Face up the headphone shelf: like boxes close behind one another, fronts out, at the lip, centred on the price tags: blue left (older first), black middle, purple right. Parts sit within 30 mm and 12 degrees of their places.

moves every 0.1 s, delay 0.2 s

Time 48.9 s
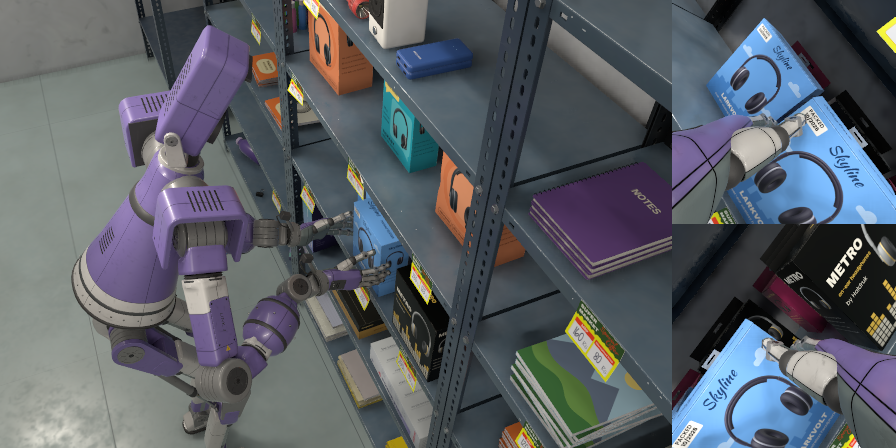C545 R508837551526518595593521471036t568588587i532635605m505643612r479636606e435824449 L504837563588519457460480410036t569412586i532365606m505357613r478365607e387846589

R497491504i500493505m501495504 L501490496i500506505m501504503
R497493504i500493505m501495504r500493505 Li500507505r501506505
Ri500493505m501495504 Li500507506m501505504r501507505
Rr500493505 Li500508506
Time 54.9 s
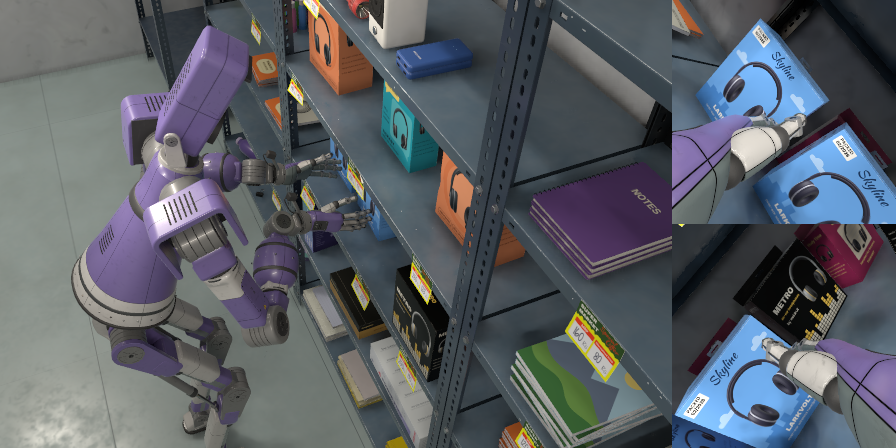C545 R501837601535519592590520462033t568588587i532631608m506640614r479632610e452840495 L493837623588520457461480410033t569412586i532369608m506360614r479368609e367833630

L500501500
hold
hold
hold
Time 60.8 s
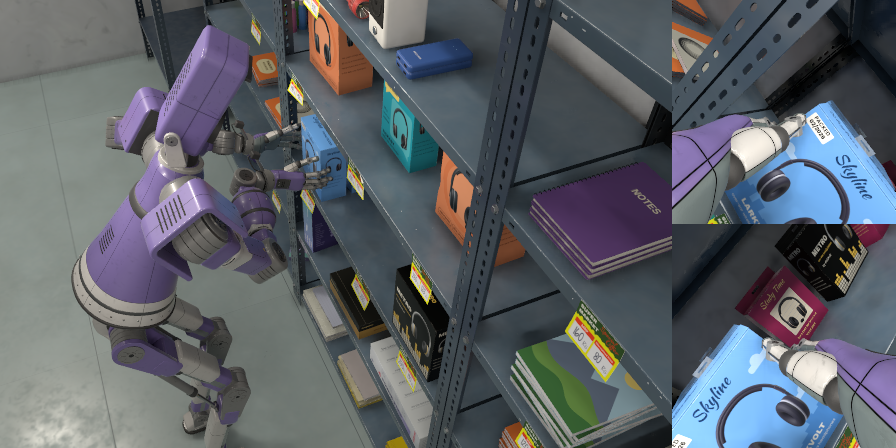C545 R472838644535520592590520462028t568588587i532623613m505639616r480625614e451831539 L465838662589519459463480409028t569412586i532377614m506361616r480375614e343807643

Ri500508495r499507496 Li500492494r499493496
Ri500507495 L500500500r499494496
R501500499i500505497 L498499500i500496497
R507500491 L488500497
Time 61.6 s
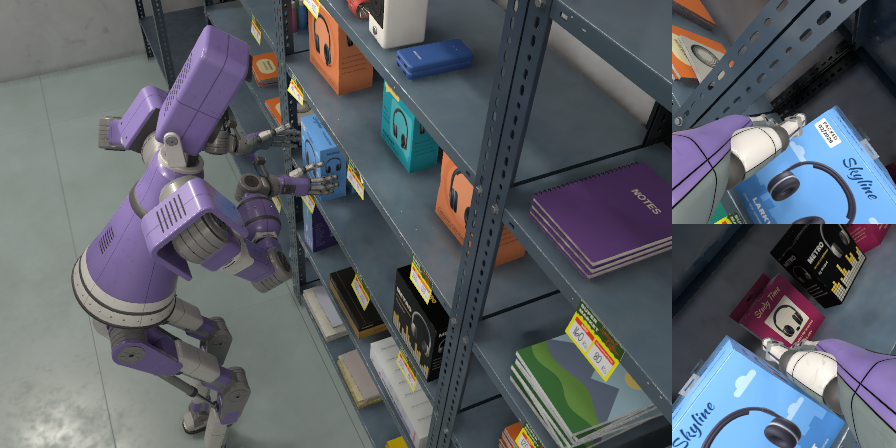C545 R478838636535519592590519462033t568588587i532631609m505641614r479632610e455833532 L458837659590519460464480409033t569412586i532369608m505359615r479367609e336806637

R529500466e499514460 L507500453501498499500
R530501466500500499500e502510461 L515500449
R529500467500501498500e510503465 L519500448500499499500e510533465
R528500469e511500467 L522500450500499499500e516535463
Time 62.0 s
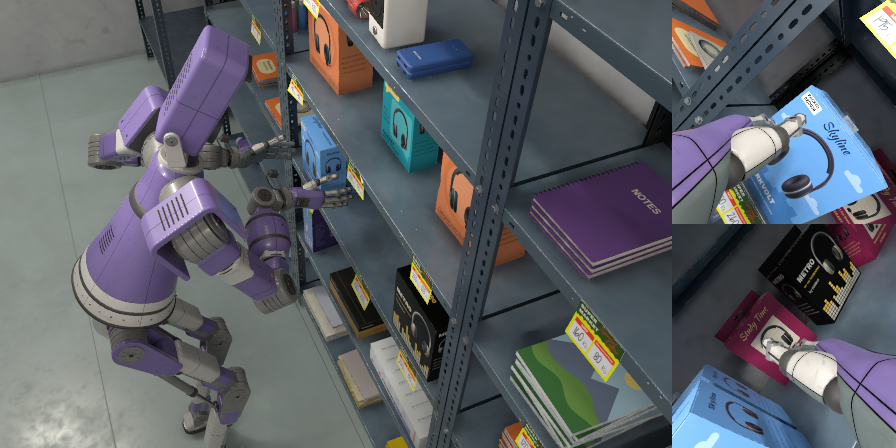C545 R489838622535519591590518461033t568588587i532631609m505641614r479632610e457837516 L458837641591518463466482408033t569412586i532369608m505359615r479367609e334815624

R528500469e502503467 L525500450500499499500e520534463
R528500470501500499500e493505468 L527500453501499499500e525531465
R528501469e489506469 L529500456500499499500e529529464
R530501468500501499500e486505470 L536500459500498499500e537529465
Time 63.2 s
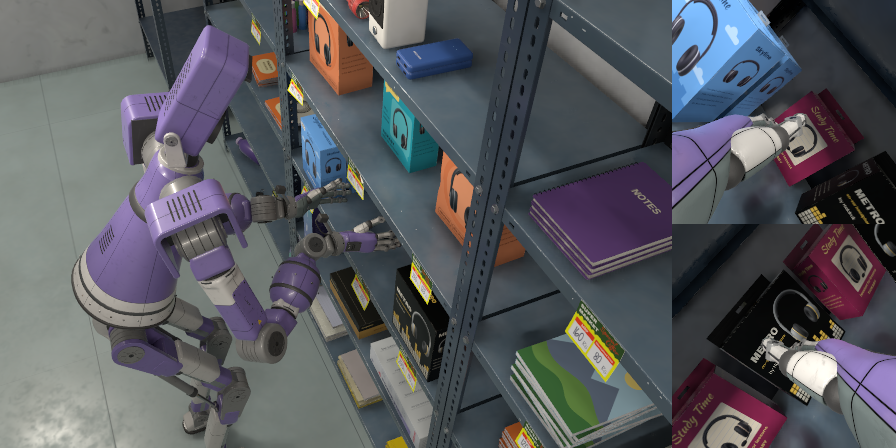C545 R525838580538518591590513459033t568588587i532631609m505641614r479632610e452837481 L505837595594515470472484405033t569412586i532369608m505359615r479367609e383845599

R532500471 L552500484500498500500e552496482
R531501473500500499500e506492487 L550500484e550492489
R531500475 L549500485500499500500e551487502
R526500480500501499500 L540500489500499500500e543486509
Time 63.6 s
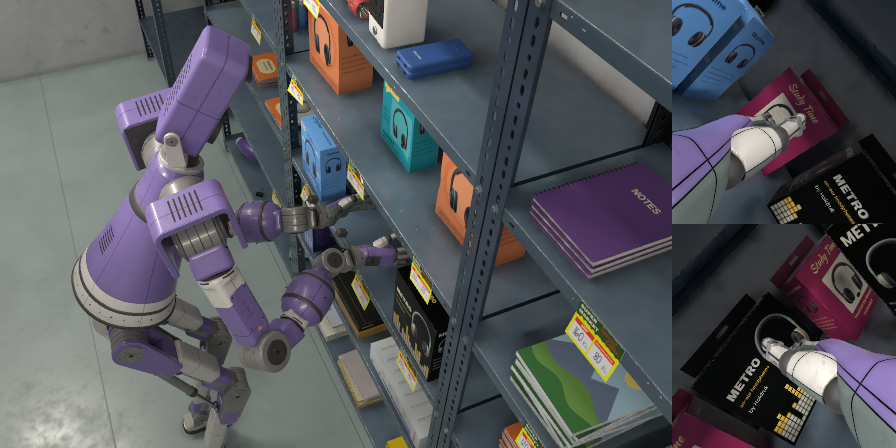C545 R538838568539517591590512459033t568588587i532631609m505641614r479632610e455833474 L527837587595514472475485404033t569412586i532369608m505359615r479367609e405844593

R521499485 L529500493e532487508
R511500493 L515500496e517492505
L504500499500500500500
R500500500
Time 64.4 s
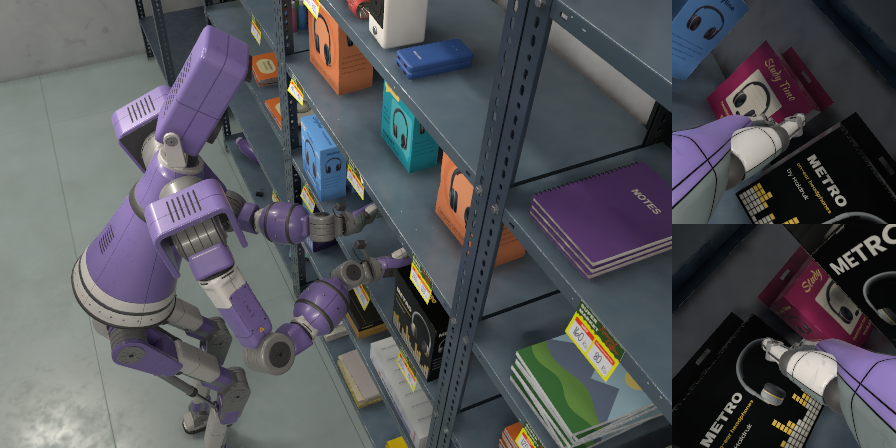C545 R547838561540517590590511458033t568588587i532631609m505641614r479632610e458831471 L540837583595514474476485404033t569412586i532369608m505359615r479367609e419839595

R524501493 L521500494e524487508
R523501497 L517501496500501501500e520488507
R520499501 L512500497e514490506
R516500504 L508500498e510493505
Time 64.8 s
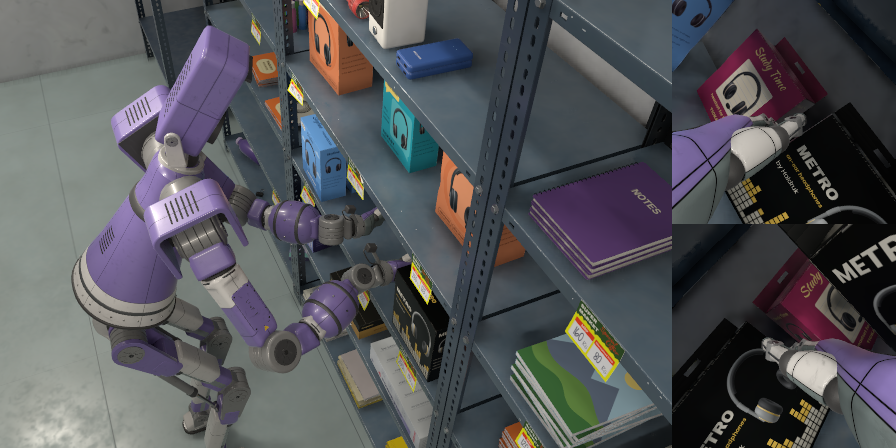C545 R555838558539517590590511458033t568588587i532631609m505641614r479632610e463828471 L548837580595514473475485404033t569412586i532369608m505359615r479367609e428834597

R514501506500499501500 L505500498e507495504
R513499507 L504499499e506495505
R512499507500500500500 L503500499e505495505
R509500508 L503500499e505496505
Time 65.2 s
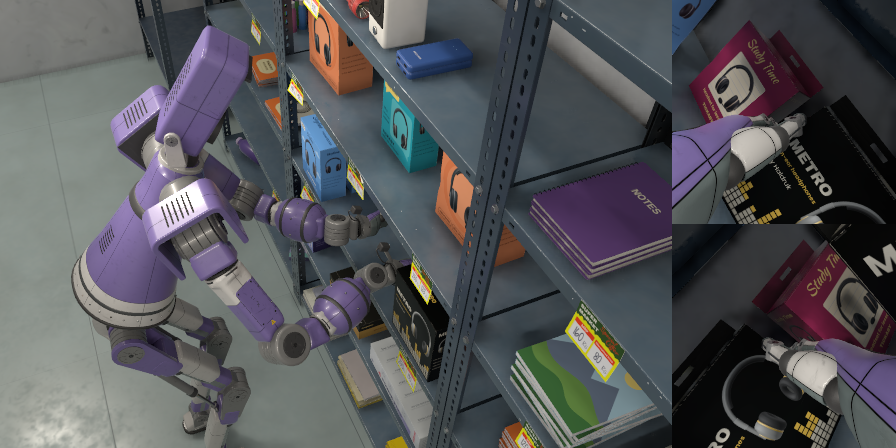C545 R562838560538517591591512459033t568588587i532631609m505641614r479632610e468826475 L550837579595514473475485404033t569412586i532369608m505359615r479367609e432831599

R503500508500499500500 L503500496500501500500e505496504
R497500508500498500500 L504500493500503500500e505495504
R494500507500497500500 L504500491499503500500e505494503
R493500507501497501500 L504500492499503500500e505495503
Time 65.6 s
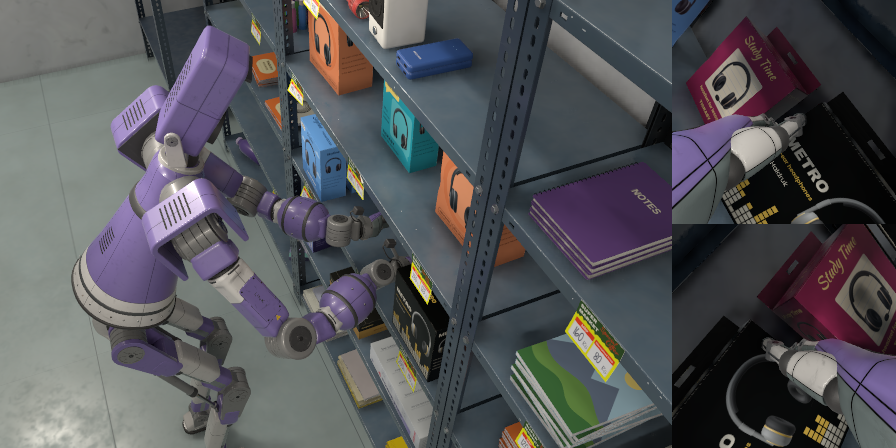C545 R564838563537517591591512460033t568588587i532632608m505641614r479632610e470826478 L552837577595514471473485405033t569412586i532369608m505359615r479367609e434829600

R494499506 L503499493r500502501e505495504
R496498505i500496503 L502498495i500503503m500502501e504496505
R497495504i500494504m500498502r500495503 L502495496i500505504m500503502r499505503e503497504
R498492504i500493505r500494504 L501492496i500506505m500504502r499506504e502498502
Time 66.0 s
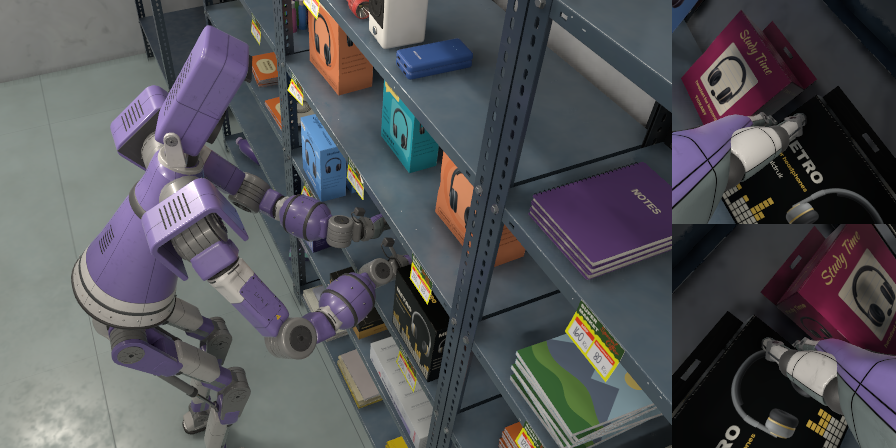C545 R562837564536517592591513462036t568588587i532635605m505642613r479636607e470825477 L552837576594515470472485405036t569412586i532365605m505357613r479364606e436827602

R498491504 L501489495m501504503r500506505e501498501
R497491504i501493505m501497502r501494505 L501489495i500506505m501504503r500506505e502498501
R497494504i501492506r501493505 Li500507505m501504503r500506505
Rr501493505 Li500507506m501504503r500507505
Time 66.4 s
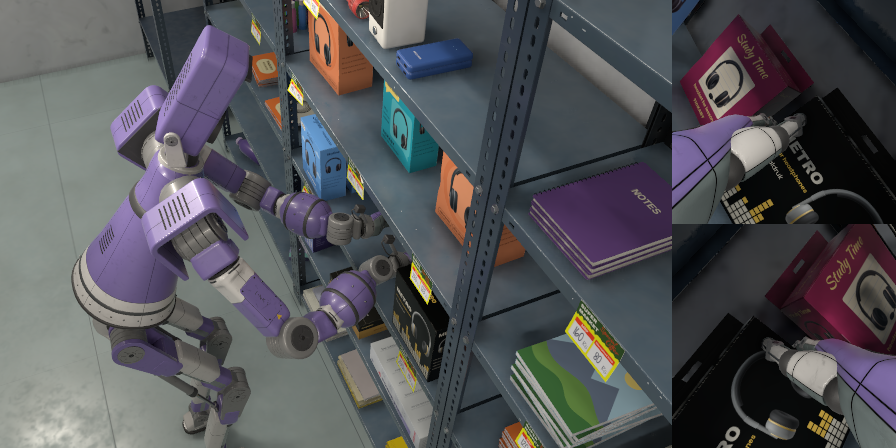C545 R563835564536517592591513461035t568588587i532634606m505641614r478635607e471824476 L552834576594515470473484405035t569412586i532366606m505358613r478365607e436827603

Ri501492506r501493505 Li500507506m501504503r501507505
Ri501492506r501493505 L502498494i500508506r501507505
R495498505r501493506 L501498493m501504503r501507505
R487498502501499499500i501491506 L493497490500504499500r501507505
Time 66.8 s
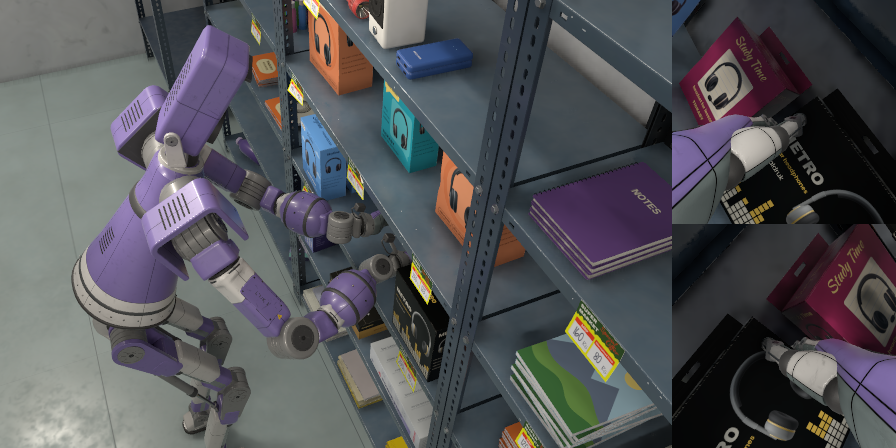C545 R563834564537517591591513461034t568588587i532633607m506640614r479634608e471824476 L552834577594515471473485405034t569412586i532367608m505359614r479367608e436827603

R477499498501500499500 L484498487500506499500i501508505
R466499493501502500500i500491507r501492506 L474498484499508499500m501503503r501507505
R458499490501503500500i500491507 L467498480499509499500i501508506e476513515
R456500490501504499500r501492506 L464498479500509499500i500508506r501507506e475511516
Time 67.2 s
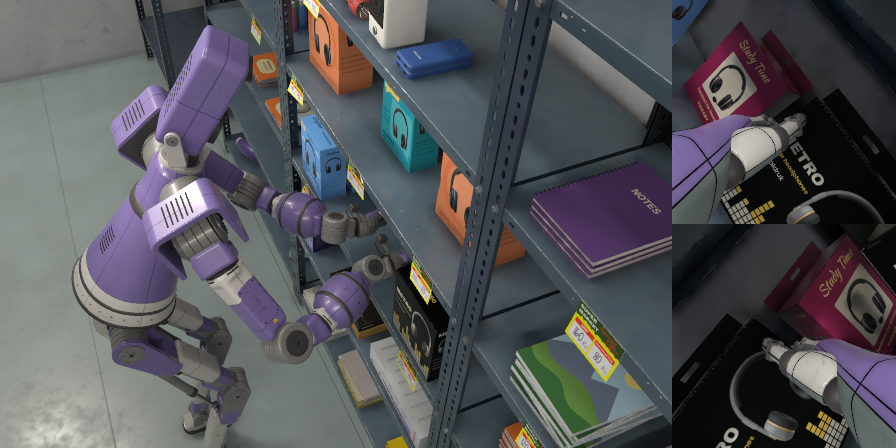C545 R555834561540517590590513457033t568588587i532632607m506640615r479633609e465827472 L545834575593515467470484406033t569412586i532368608m506360614r479367609e431830606

R457501490501504499500i500490507 L465500480499510499500e475510514
R465500493501502499500 L473501483499509499500i500509506e480508510
R475502497501500500500i500490506r501492505e474511498 L482502485499507499500m501503502r501508505e486505507
R485506501502499500500i500490506m500500501 L491505488
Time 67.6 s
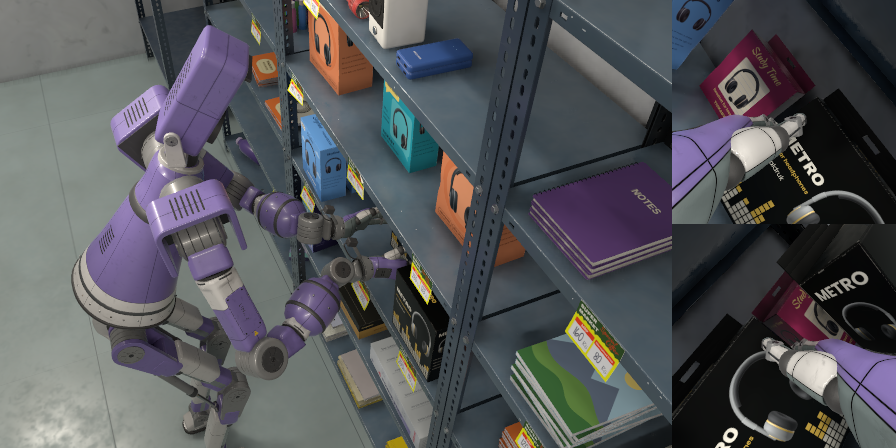C545 R540835555548518586586512450033t568588587i532632608m506640615r479633609e451832468 L531834570590515460462484409033t569412586i532368608m506360615r479367609e421835612

R493508504i500490506 L498506491i500509506
R496507506i500489507 L501506493
R498504505m500500499r501491506 L501503494i500509506
R499502502501498500500 L500502497500503499500m500502501
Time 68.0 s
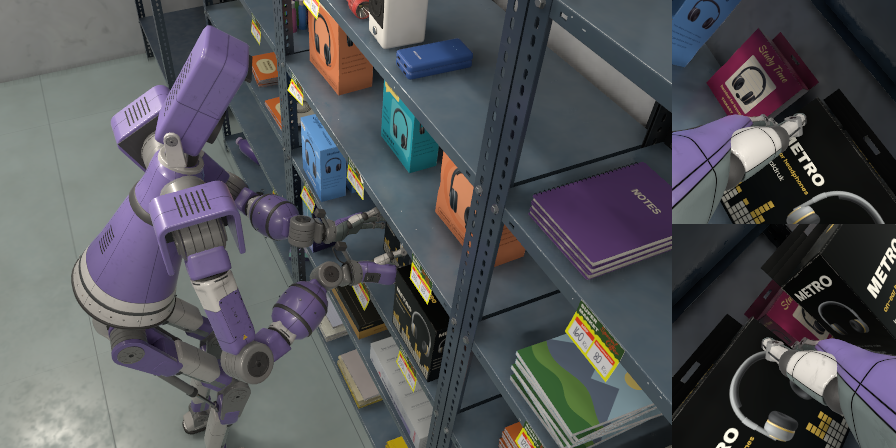C545 R537837554549517585585512448033t568588587i532632607m506640615r479633609e445835469 L528837569590515459461485409033t569412586i533369608m506360615r480367609e419836612

R502501498500499500500i500489507 L499501501500502499500
R505501494500500500500 L498500507499500500500r499507505
R507500491500501500500r500495503 L497500510499499500500m499499499
R505500494i499497503r500499501 L498500508i499503501m499498499r499502501
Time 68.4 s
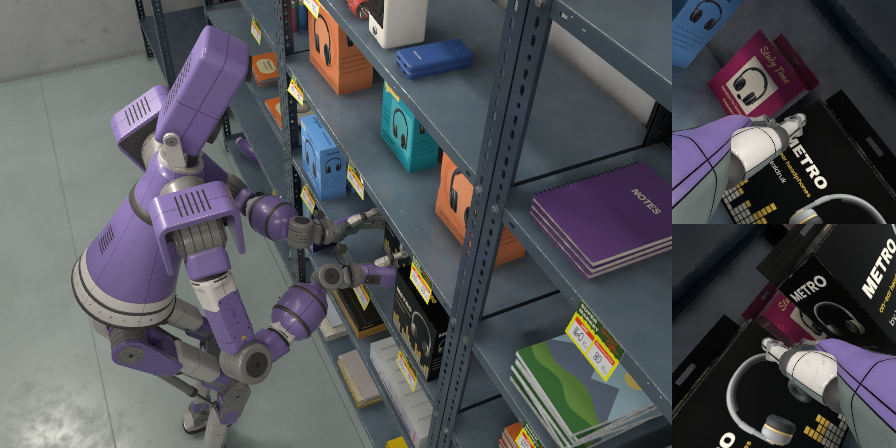C545 R538838552550517585584512447030t568588587i533626612m506640614r480627613e444835469 L527837570590514459461485409029t569412586i533374612m506362616r480372613e417836613

R502500497i499502500r500505497 Li499496497m499498499r500495497
Ri500508495r499507496 Li500493495r500493495
Ri500508495r499506496 Li500493496
R498500499500501500500i500506495 L499500500
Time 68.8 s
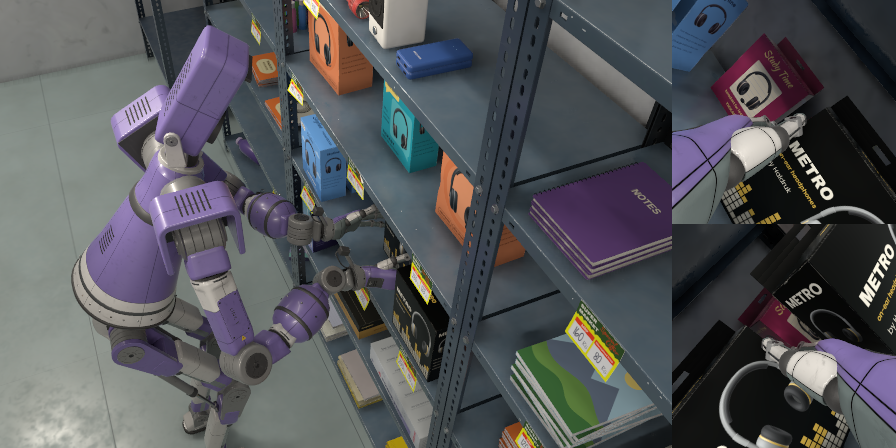C545 R539838550551517584584512447030t568588587i532625613m506640614r479629612e445835468 L527837572590514460462485409031t569412586i532373611m505360615r479371612e416836614

R489500496r500501499e490501496 L495500500i500498499
R477500492500502499500e480501491 L490500500501500499500
R465500489e470501487 L483500497e482509494
R457500488e457503488 L479500492500500500500e476513485
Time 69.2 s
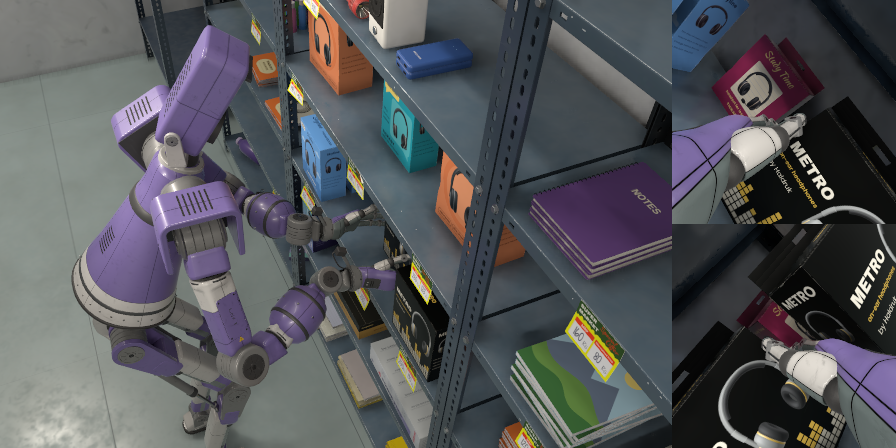C545 R534838549552517584583511446033t568588587i532631608m506640614r479632610e440835466 L525837573590514460462485409033t569412586i532369609m505360615r479368609e415837615

R454500483501498501500e451498484 L476500481e476514478
R456499477501496501500e455487474 L475499471499500501500
R463500469500495502500e459477467 L475500462499500502500
R471500461500494503500e462471465 L477499456499499502500
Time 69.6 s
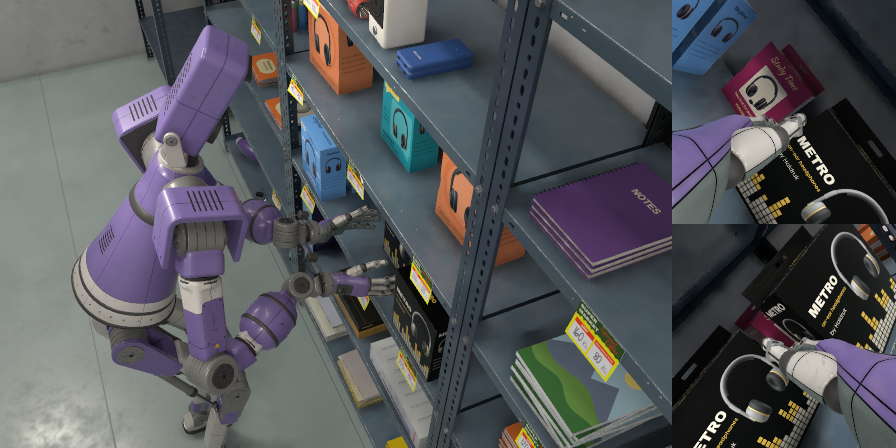C545 R515838542551517585584512447033t568588587i532631608m506640614r479632610e421833459 L514837566590515459462485409033t569412586i532369608m505360615r479368609e405842607

R483500455501493503500e469466465 L478500453499499502500
R494499451501493503500e481462465 L479500452499500502500
R501499449500494503500e489460468 L480500452499500502500
R505500451500495502500e494462472 L481500455499500502500e505499476
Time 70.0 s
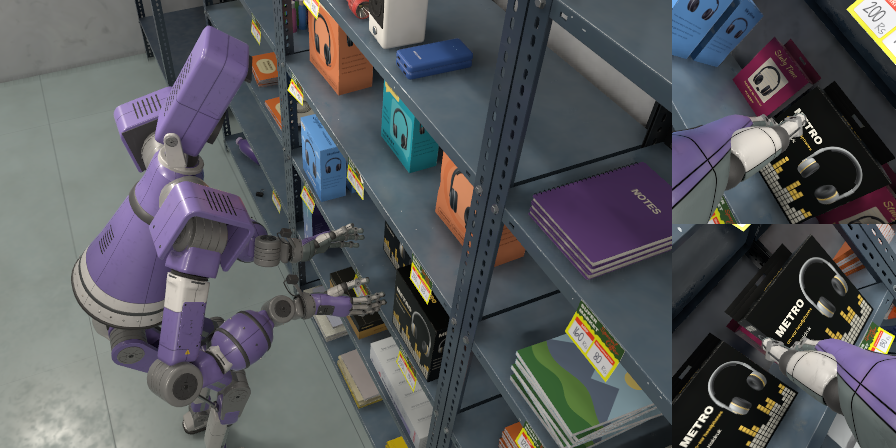C545 R506838525541519589588516456033t568588587i532631608m506640614r479632610e408819445 L504837547590517460463482409033t569412586i532369608m505360615r479368609e401845594

R505499460501496502500e498469480 L485500464499500502500e513496488
R504499471501497502500 L490500475e514496494
R503499484500498501500 L495500486e508498496
R501500495 L498500495e503500499
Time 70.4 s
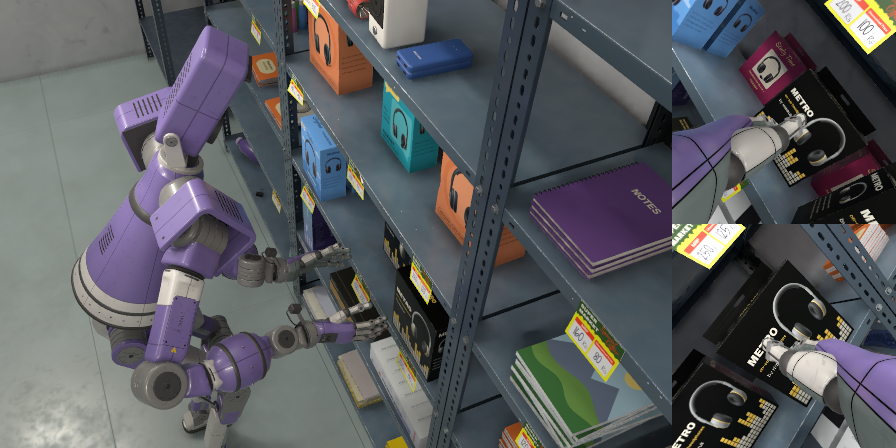C545 R506837507534519592590520462033t568588587i532631608m506640614r479632610e406805435 L496837532590519460464480409033t569412586i532369608m505360615r479368609e404844586

hold
hold
hold
B500497500
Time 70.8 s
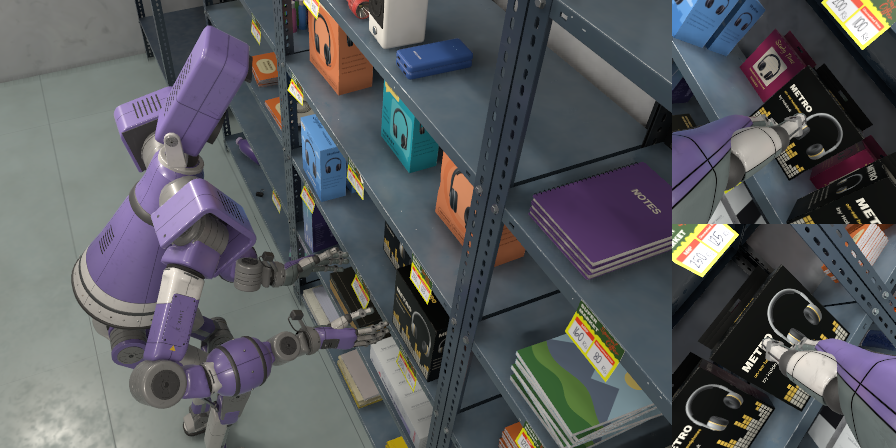C545 R506837506534520592591520463033t568588587i532631608m506640614r479632610e407804435 L496837531590519460464480409033t569412586i532369608m505360615r479368609e405844586

B499490500
B499483499
B499476499
B500471499
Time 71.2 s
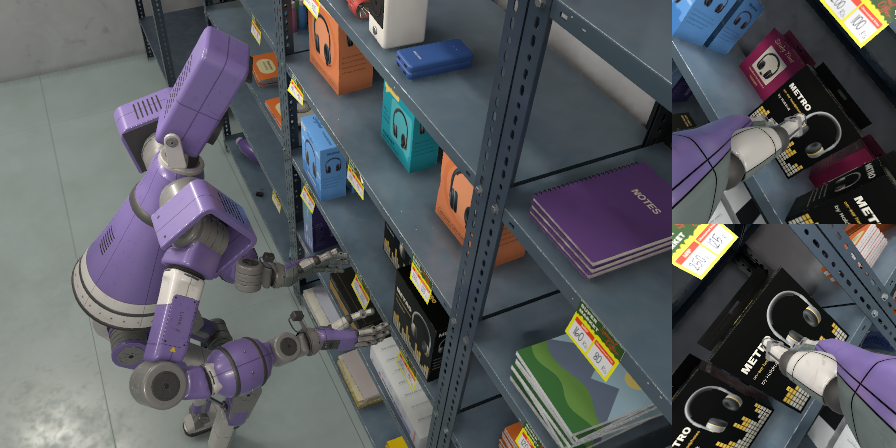C545 R507837503534520592591520462033t568588587i532631608m506640614r479632610e408804431 L497837527590519460463480409033t569412586i532369608m505360615r479368609e406844583

B499467499
B499466499
B499466499
B499467499
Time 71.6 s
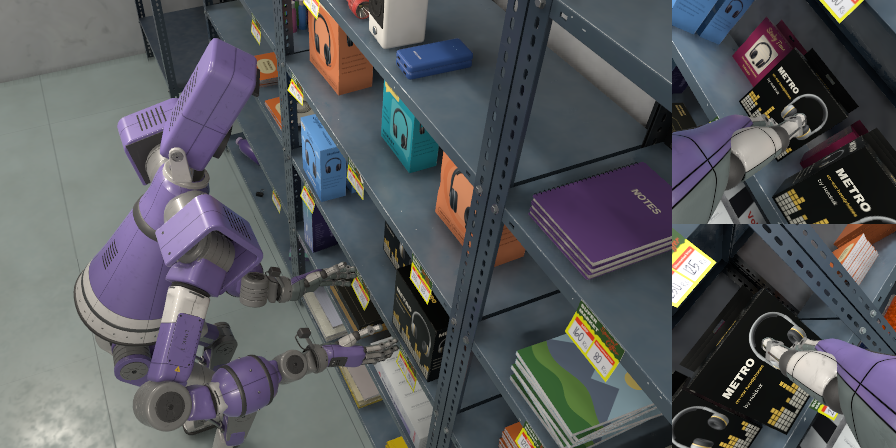C545 R512837490534520592590520462033t568588587i532631608m506640614r479632610e412804419 L502837514590519460463480409033t569412586i532369608m505360615r479368609e411844570

B499470499
B499475499
B500481499
B500487500
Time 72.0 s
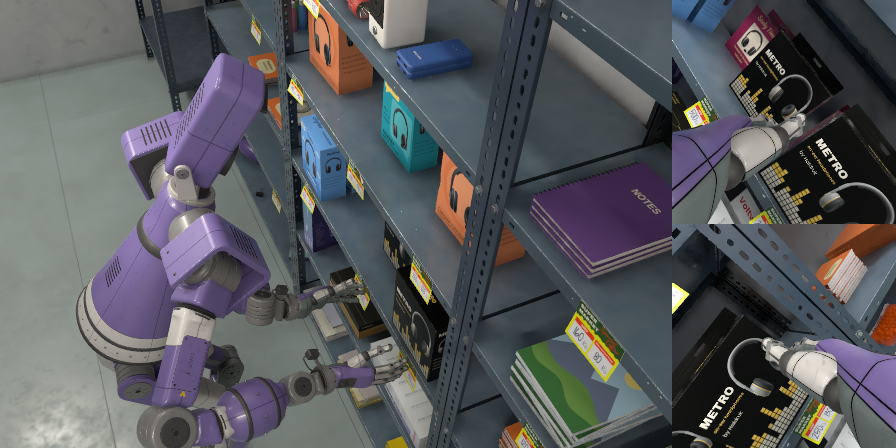C545 R517837477534520592590520462033t568588587i532631608m506640614r479632610e416804407 L506837502589519459463481409033t569412586i532369608m505360615r479368609e416844558

hold
hold
hold
hold
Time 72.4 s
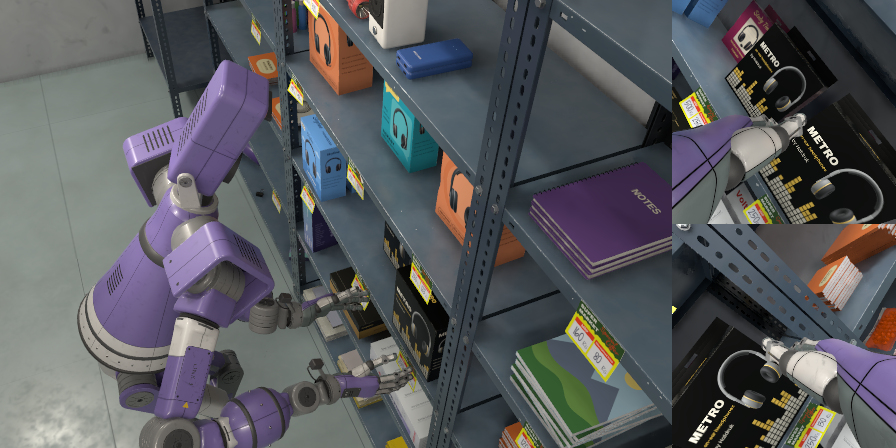C545 R518837474534520592590520462033t568588587i532631608m506640614r479632610e417804404 L507837499589519460463480409033t569412586i532369608m505360615r479368609e417844555

hold
hold
hold
R500500500
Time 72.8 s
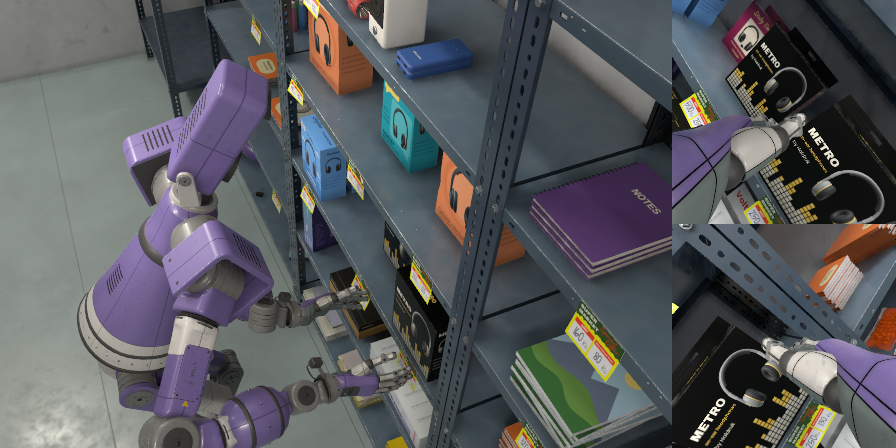C545 R518837475534520592590520462033t568588587i532631608m506640614r479632610e417804404 L507837499589519459463480409033t569412586i532369608m505360615r479368609e417844555

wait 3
R510500504 L512500506e516496510
R522500509 L525500513e532491519
R535500515 L538501517e543484525
R540501518 L543501518e546479524
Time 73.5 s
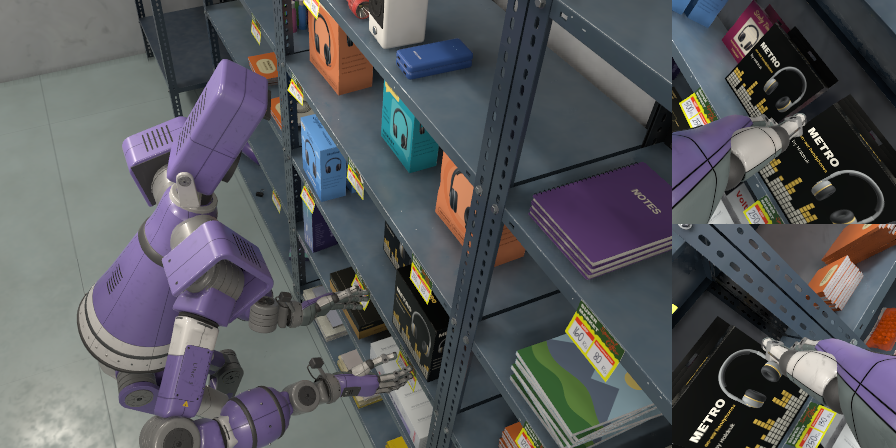C545 R520837475534519592590520462033t568588587i532631608m506640614r479632610e422806403 L510837500590519460463480409033t569412586i532369608m505360615r479368609e423842558

R537500518 L538500514e539479518
R527500516500500500500 L526500507e524486507
R513499513500499500500 L515499498500501500500e512493500
R500499510500498500500 L507499493499502500500
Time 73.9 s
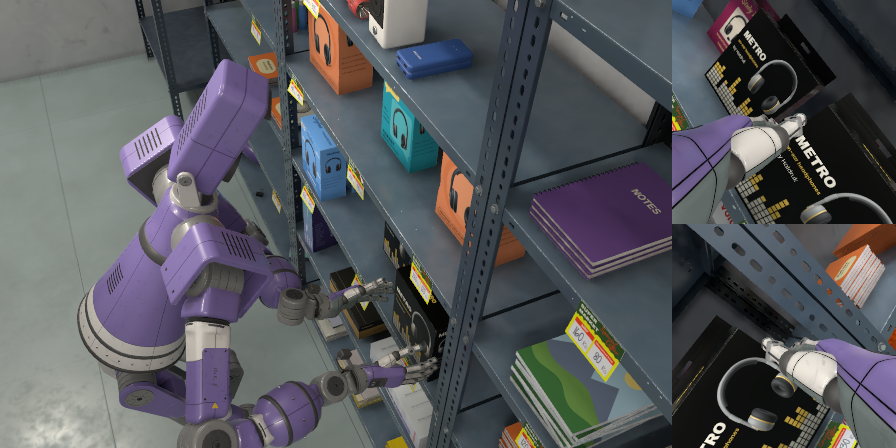C545 R536838482534519592590520462033t568588587i532631608m506640614r479632610e440809405 L527838506590519460463480409033t569412586i532369608m505360615r479368609e439834565

R494499508501497500500 L503499490499503500500
R494500507501497501500 L502500491499503500500
R496500506 L502499493
R498498504i500497503m499498502 L501498495i500504503
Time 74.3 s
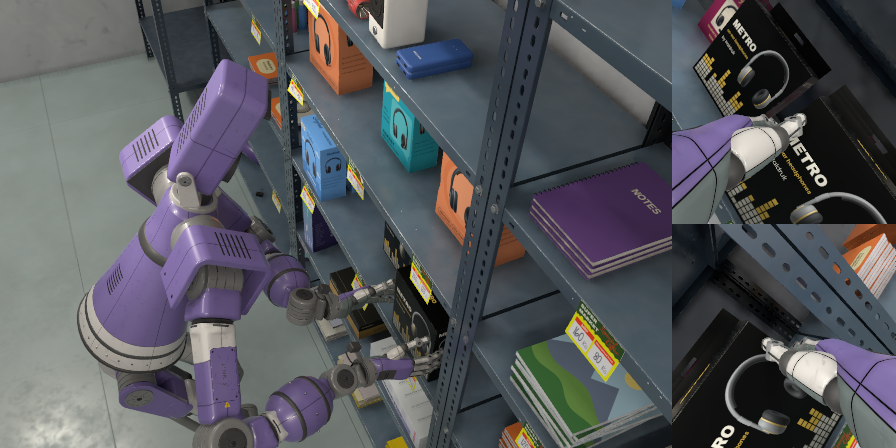C545 R537837486532518593591520465034t568588587i532633606m506641613r479634608e442809405 L530837503589518457461480410035t569412586i532367607m505358614r479366608e441834563

R498496503i500496504r500496503 L501495496m500503502r500504504
R498493503i500495505r500495504 L500492496i500506504r500505504
R498491504i500494505m500496503r500494505e501498499 L500490496i500506504m501504503r500506505e506496503
R498490504i500493505m500496504r501494505 L500491496i500506505m501504503e509494505
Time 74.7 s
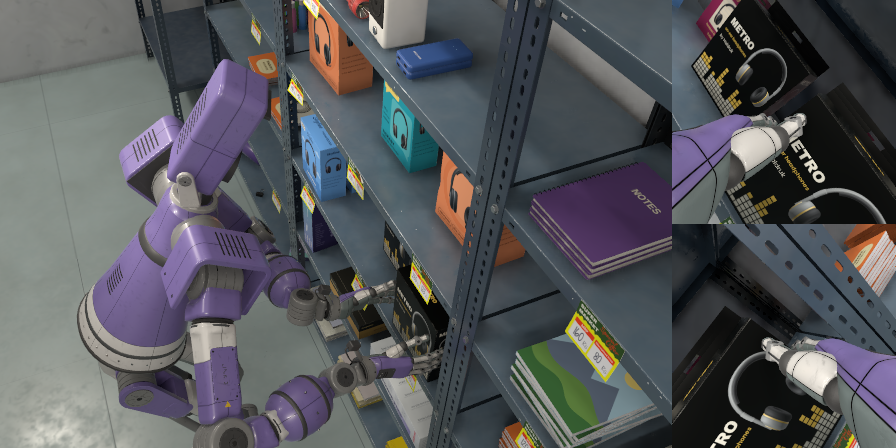C545 R537836486532519593591521465036t568588587i532635605m505643612r478635607e442808404 L530836503588519457461479410036t569412586i532366606m505357613r479364607e441833563

R498493504i500492506m500495504r501493505 L501493496i500506505m501504503r501507505
Rr501493505 Li501507506
Ri501492506m500495503r501493505 Lm501505504r501508506
Rr501493505 Li501508506
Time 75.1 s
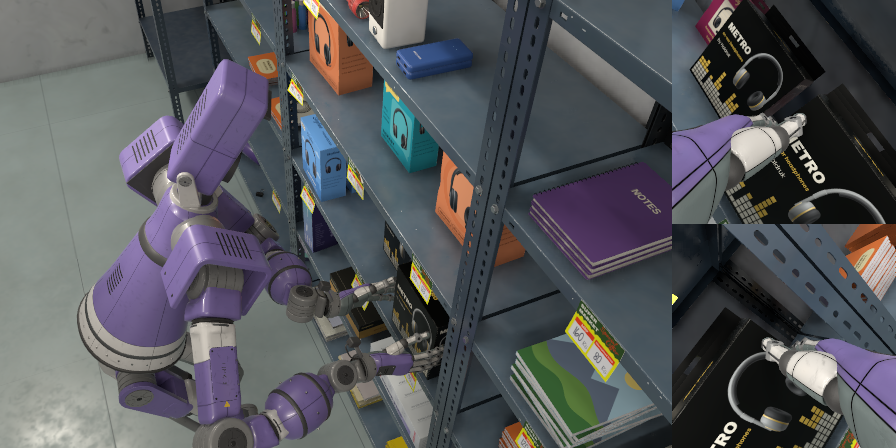C545 R537834486532519593591521464035t568588587i532633607m505642614r478634608e442808404 L530834503589519458462479410035t569412586i532366607m505358613r478365608e443832564

R496498506i501492506 L500498497r501508506
R491498513i501492506m501496503r501493505 L495498504i500508505
R485498523i501491506r502493506 L489498513i500508505m501504503r501508506e485507515
R479498534 L482498523i500508505e469515518
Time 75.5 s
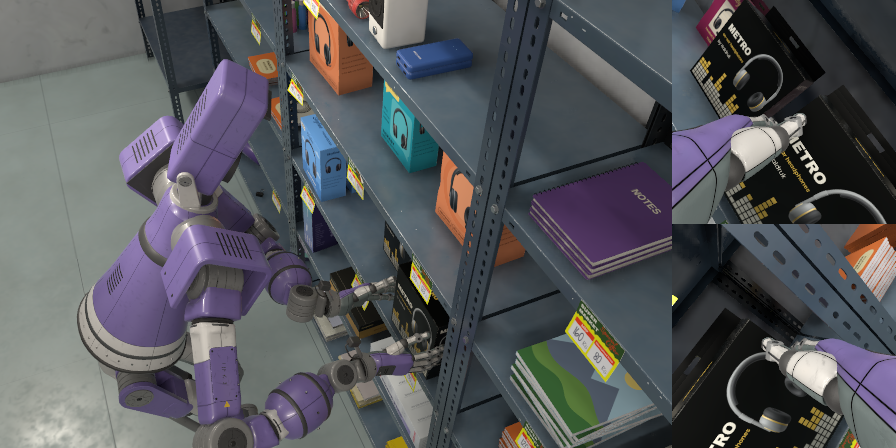C545 R536834486533519593591521464034t568588587i532633607m505641614r479633608e442809404 L529834504589519458462479410034t569412586i532368608m505359614r479366608e442832565

R474498543m500496503r501492506 L478499531m502504503e462516524
R472499548 L476499537e465510534
R473498551r501492505 L477498539i500508506r501508506e465506536
R474498551i500491505 L478498540e457507528
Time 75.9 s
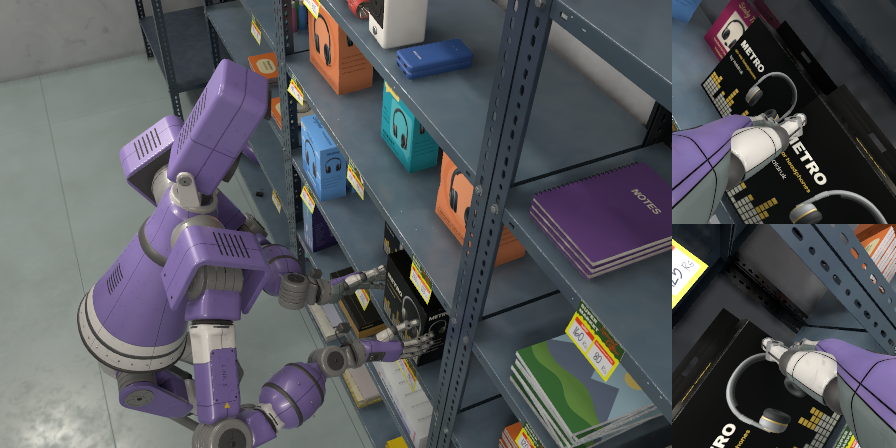C545 R529834499533520592591521463033t568588587i533632608m506640614r479633609e440818411 L522834517589520458462479410033t569412586i532368607m506360615r479367609e429838576

R474498551 L479498540e450507520
R475498552 L480498540i500509506m501504502r501509506e448505516
R476498553i500492506m500497502 L481499542e452499520
R479499552 L484500540e459494522
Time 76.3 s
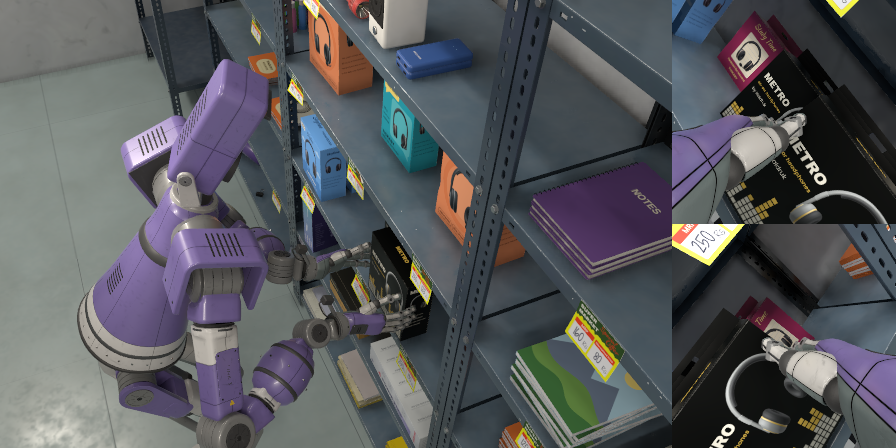C545 R521834519533520592591520463033t568588587i532631608m506640615r479632609e439831426 L513834536589520458462479410033t569412586i532368608m506360615r479367609e410840586

R482500549m499498502 L487500537e466491522
R486502542 L491501530m500502502r501508505e475491520
R490503531 L495502519e482494512
R494505519r501492506 L499504508m500502502e487498501
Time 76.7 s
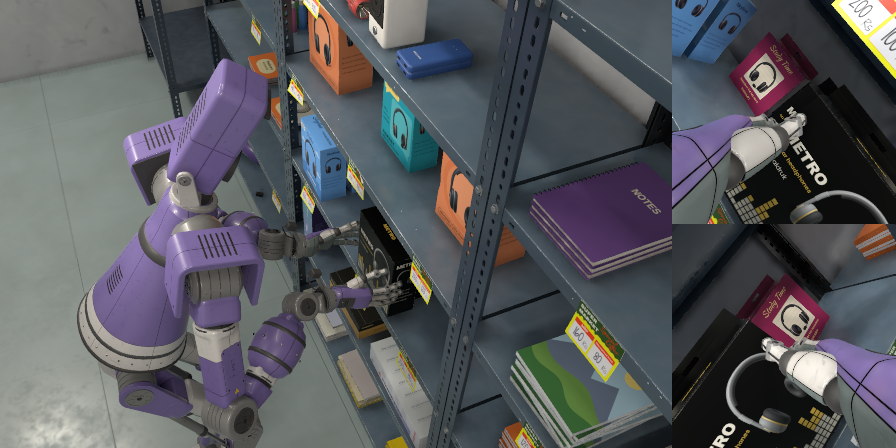C545 R515834537533520592591520463033t568588587i532632608m506641614r479633609e438841443 L507834555589520458462480410032t569412586i532369608m506361615r479368610e396837596

R496507510i499490507 L501507498e492502494
R497507506m500497502 L501507494m500502502e496502495
R497504505 L501504494e498501498
R499502502501498500500r501491506 L500502498e497501498
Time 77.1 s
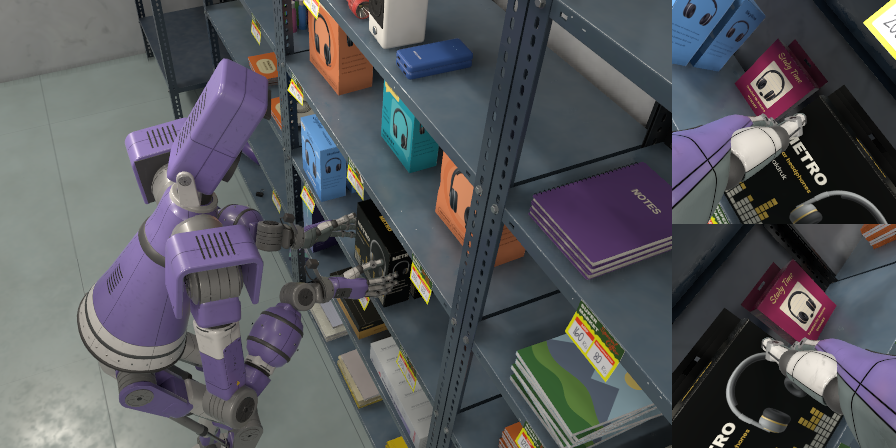C545 R514837542533520592591520463034t568588587i532632608m505641615r479633609e437842446 L507837560589519458462480410033t569412586i532369608m506360615r479368609e392837595

R502502498501499500500 L499501502500502500500i499509506e494501497
R505501493501500500500 L498500507500500500500m500501501e491501495
R506501491500501500500m500501499r500495503 L497500510500499500500m500499499
R504501493i500497502m500502498r500499501 L497501508i499502502m500498498r500502501
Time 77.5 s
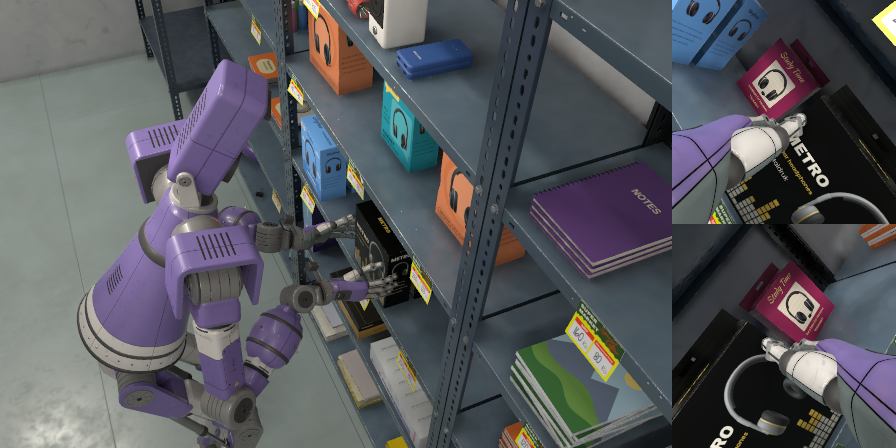C545 R514837541534519592591520462030t568588587i532627611m506638616r479628612e436842445 L506837562589519459462480410030t569412586i533373611m506362616r480372612e390838593

R502500497i500505497r499505497 Li500495497r499495497
Ri501508495m500502499r499507495 Li500493495r499493496
Ri500507495 Li501494495r499494496
R501500499i500504497 L498500499r500497498
